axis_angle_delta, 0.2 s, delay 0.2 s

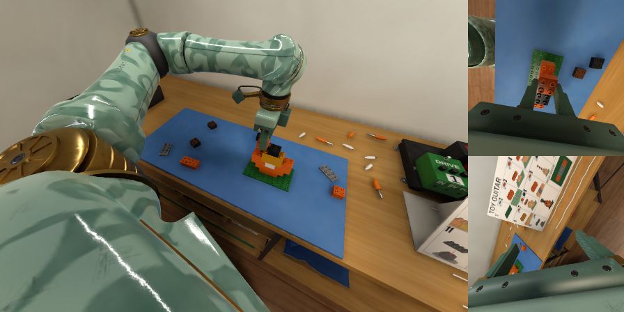R 385 -378 298, 64 19 -74, -36 -78 -51, 110. L 459 241 146, 1 0 -100, 93 37 1, 31. Base. Head 47 49. Camera 165 57 464, 44 48 -75, 74 -68 0

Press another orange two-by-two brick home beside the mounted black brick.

right position: 0.0 0.0 0.0
left position: 0.1 -0.8 -1.2; rotation: -0.13 -0.12 -0.98 0.1; gripper: 0.0
